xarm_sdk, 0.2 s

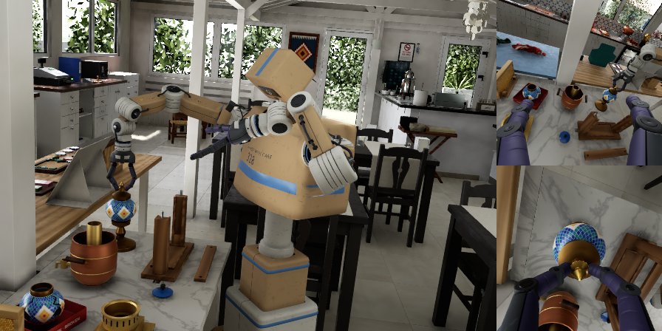R 432 -448 243, 1 0 -100, -94 34 -1, 19, tips 0 -17 146, 0 18 146. L 377 123 530, 58 -71 -40, -61 -71 35, 126, tips 0 75 146, 0 -74 147. Base. Camera 977 1363 792, -51 -83 -22, -86 50 8
right.set_servo_cartesian([431.8, -447.5, 242.7, -179.7, 0.1, -109.6])
right.set_gripper_position(125)
right.move_thumb(0.0, -17.4, 145.6)
right.move_index(0.0, 17.8, 145.9)
left.set_servo_cartesian([377.3, 122.5, 530.0, 138.6, -57.8, -4.2])
left.set_gripper_position(850)
left.move_thumb(0.0, 74.6, 146.0)
left.move_index(0.0, -74.1, 146.5)
base.move(0.0, 0.0, 0.0)

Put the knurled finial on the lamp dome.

right.set_servo_cartesian([431.2, -449.6, 241.4, -179.7, 0.1, -137.0])
right.set_gripper_position(25)
right.move_thumb(0.0, 2.7, 136.9)
right.move_index(0.0, -12.2, 131.4)
left.set_servo_cartesian([377.5, 122.5, 530.3, 138.7, -57.8, -4.3])
